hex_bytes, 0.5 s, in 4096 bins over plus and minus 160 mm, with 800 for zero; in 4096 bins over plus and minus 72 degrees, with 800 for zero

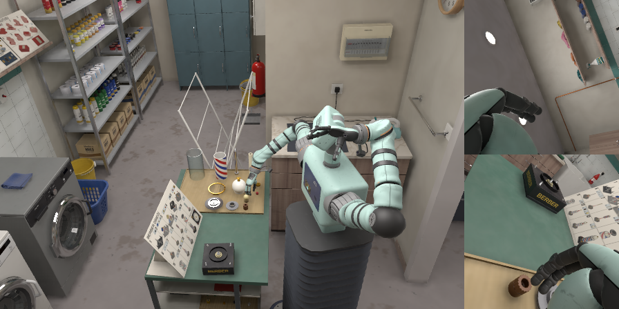R 35 1380 1602, 0 100 -2, -64 -2 -77, 28, tips 13 19 104, 20 59 105, 6 59 105. L 240 628 923, -71 21 -67, 68 44 -58, 81, tips 13 10 103, 18 -89 104, 3 -90 105. Base. Camera 2340, -3 57 82, 100 6 0

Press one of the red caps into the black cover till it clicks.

6B63E09DE8077E587CA848008008008008008008008008007FF8057F4800800800000800800800800800800800800800800800800
